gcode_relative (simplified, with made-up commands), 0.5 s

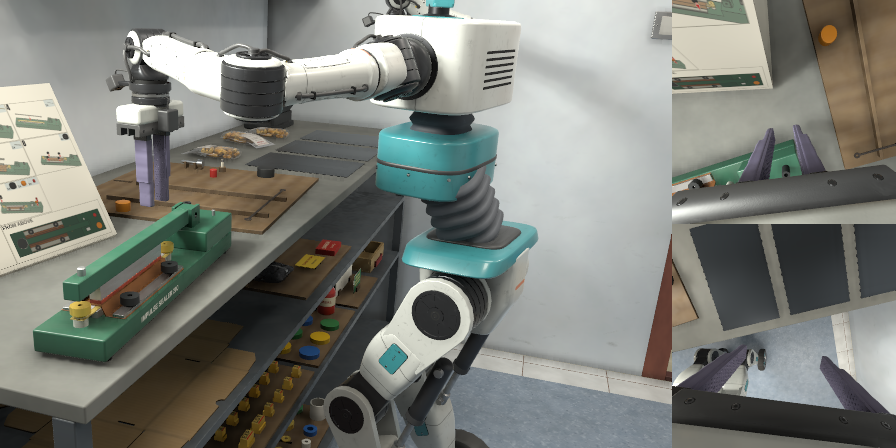R 360 -400 198, 0 0 -100, -13 -99 0, 128. L 386 459 86, -1 0 -100, 16 -99 0, 33. Base. Camera -488 1312 428, 48 -82 -30, -85 -52 5

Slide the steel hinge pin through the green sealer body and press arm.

T1 G91 G1 X-0.8 Y-1.0 Z0.3
T2 G91 G1 X0.4 Y-0.7 Z-0.2
M100 (base) 0.0 0.0 -7.3
